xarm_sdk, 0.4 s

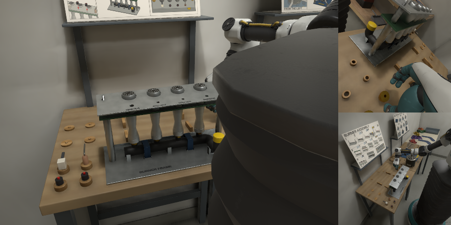R 435 -399 57, 0 0 -100, 25 97 0, 42, tips 15 18 124, 23 75 126, 6 75 125, -10 40 66, -21 40 59. Base. Camera 52 248 393, 62 -65 -44, -73 -68 -2
arm.set_servo_cartesian([435.2, -399.4, 56.7, -180.0, 0.0, 165.6])
arm.set_gripper_position(372)
arm.move_thumb(15.0, 18.1, 123.9)
arm.move_index(23.4, 75.1, 125.6)
arm.move_middle(6.4, 75.2, 125.1)
arm.move_ring(-10.1, 40.2, 65.6)
arm.move_little(-21.1, 39.5, 59.2)
base.move(0.0, 0.0, 0.0)

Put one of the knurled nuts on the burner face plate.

arm.set_servo_cartesian([433.0, -400.1, 26.4, -180.1, 0.2, 165.3])
arm.set_gripper_position(373)
arm.move_thumb(14.7, 18.3, 124.0)
arm.move_index(23.4, 75.2, 125.6)
arm.move_middle(6.3, 75.4, 125.1)
arm.move_ring(-10.2, 40.5, 66.3)
arm.move_little(-21.5, 39.5, 58.9)
